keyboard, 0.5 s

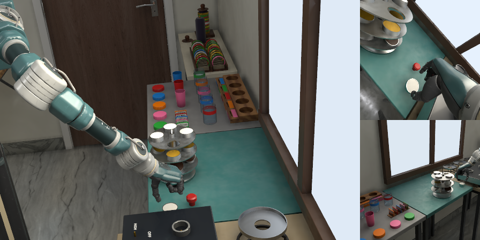R -108 870 1202, -1 100 4, 91 -1 41, 39, tips 15 10 124, 15 83 125, 7 44 74, -10 40 66, -21 39 60. Base. Camera 1745, -4 46 89, 100 9 0

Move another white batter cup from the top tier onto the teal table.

> r64 w35 i1 e1 j1
